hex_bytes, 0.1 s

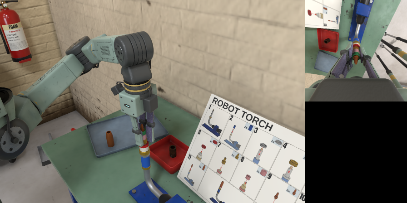R -55 440 556, 0 100 0, -61 0 -79, 17. Base. Camera 673, -3 51 86, 100 7 0

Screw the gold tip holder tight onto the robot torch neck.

800800800801803812BA6800800800
